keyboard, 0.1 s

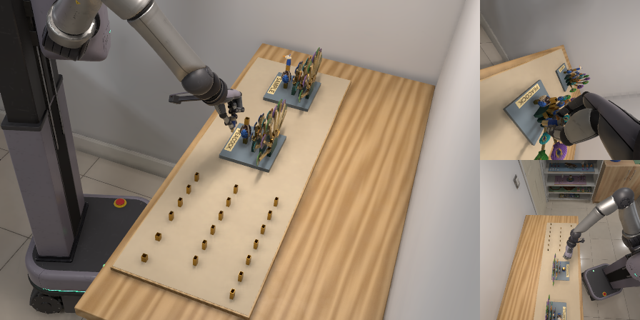R 32 871 1108, 31 94 -14, 42 -1 91, 3, tips 13 28 104, 14 48 105, 5 38 53, -9 36 46. Base. Camera 1015, 4 67 74, 100 -6 0

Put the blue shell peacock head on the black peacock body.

> d8 r3 w14 x3
